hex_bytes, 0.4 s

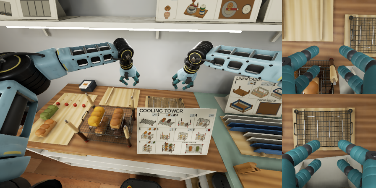R 227 343 430, 4 94 34, 99 0 -12, 26, tips 18 -21 131, 19 22 131, -19 21 131, -19 -21 131. L -63 342 463, 4 94 34, 99 0 -11, 30, tips 19 23 131, 19 -23 131, -19 -23 131, -19 23 131. Base. Head 6 44. Camera 1514, 0 70 72, 100 0 0

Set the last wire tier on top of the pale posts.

7FB8007FB800800800C328008008008008008008008008008008008007FB8007FB800800800BA080080080080080080080080080080080080080272B7FC800800
